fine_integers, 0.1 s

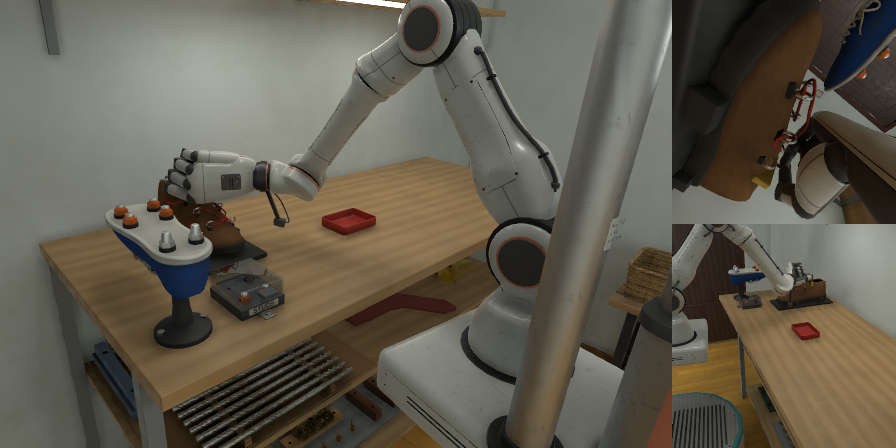R 750 307 149, 95 31 1, -31 95 0, 0, tips 21 56 155, 26 75 158, 9 64 89, -14 60 79, -31 60 72. Base. Camera -253 597 445, 75 -55 -37, -58 -82 4
74990,30685,14860,-2455,15495,2420,0,2132,5601,15496,2625,7542,15783,918,6395,8907,-1396,6002,7944,-3123,5970,7248,0,0,0

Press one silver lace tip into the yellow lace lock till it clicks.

74969,30631,13968,-2453,15529,2412,0,2648,6782,14886,2901,6221,14954,913,6337,8941,-1443,5974,7932,-3072,5971,7259,6,-1,1
